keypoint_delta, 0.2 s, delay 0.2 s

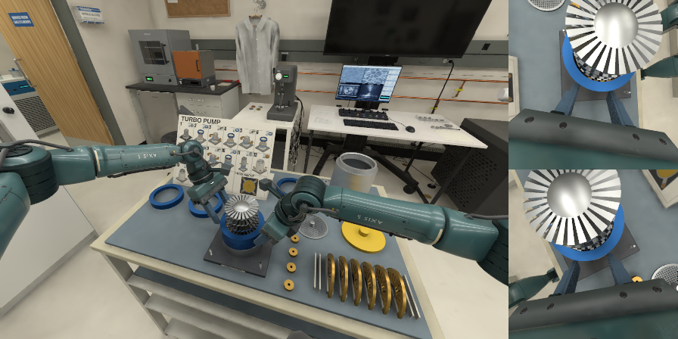R 27 446 340, -39 89 23, 52 0 86, 52. L -97 444 413, 39 90 -22, -51 1 -86, 52. Base. Head 11 34. Camera 550, 0 57 82, 100 0 0

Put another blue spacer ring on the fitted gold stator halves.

R503498497512498530480497477 L500501502519497521489498468 B500500500
